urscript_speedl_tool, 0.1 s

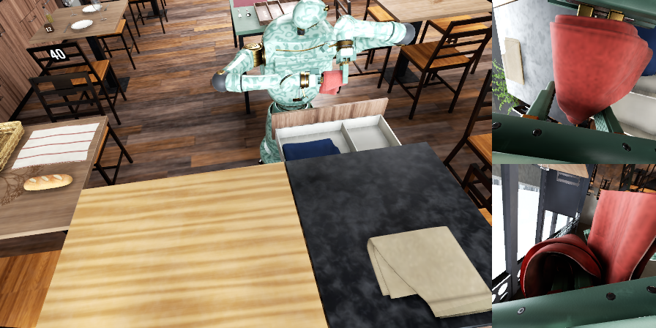R 322 707 1098, 100 -3 -9, 9 45 89, 5. L 345 715 1088, -2 82 -58, 9 57 81, 52. Base. Camera 1780, -6 74 67, 100 9 0

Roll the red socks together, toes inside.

speedl(in_tool([0.000, 0.000, 0.000, 0.00, 0.00, 0.00]), a=5) # right
rq_move(244) # right
speedl(in_tool([0.001, -0.003, -0.005, 0.00, 0.00, 0.00]), a=5) # left
rq_move(142) # left
set_base([0.000, 0.000, 0.00])
